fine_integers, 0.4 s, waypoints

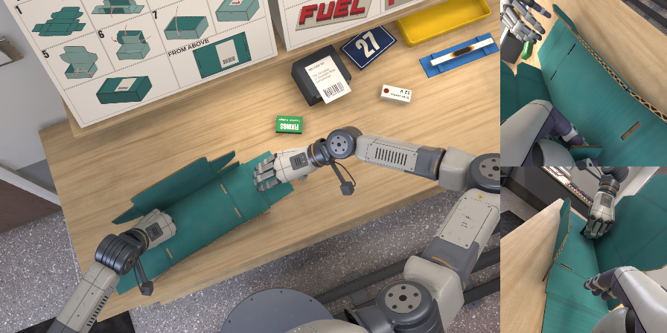R 435 -216 39, 6 24 -97, 21 94 25, 96, tips 17 -11 123, 21 106 124, 4 106 125, -13 107 122, -28 104 102. L 478 116 18, 27 13 -95, -4 99 12, 0, tips 15 -38 124, 17 -51 125, 5 -49 123, -12 -47 120, -22 -46 108. Base. Camera 220 -25 1332, 22 -11 -97, -48 -87 -1
43454,-21606,3917,3450,30683,3876,9600,1742,-1137,12341,2108,10564,12421,382,10629,12534,-1254,10678,12159,-2814,10441,10220,47823,11642,1837,-283,28587,1803,0,1532,-3841,12376,1679,-5062,12479,490,-4938,12251,-1196,-4669,12032,-2209,-4628,10752,0,0,0

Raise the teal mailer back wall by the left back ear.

43726,-21528,3717,3410,30730,3752,3553,6136,9911,7694,2700,14284,9730,473,14925,10581,-1717,14258,10013,-3915,12199,8655,48007,12031,47,-310,28914,2064,0,1867,-6567,11147,1932,-3657,11912,497,-4598,12114,-1215,-4614,12014,-2716,-4750,10829,4,-15,-1
